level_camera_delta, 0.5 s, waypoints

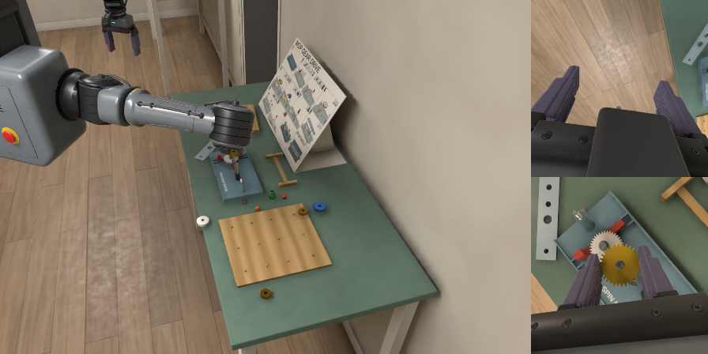R -112 957 1266, 14 83 53, 97 0 -25, 45. L -506 695 1511, 0 100 0, 95 0 -31, 94. Base. Camera 1067, 0 65 76, 100 0 0

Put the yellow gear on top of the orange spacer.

R495508503500499500490 L500500500500500500500 B500500500
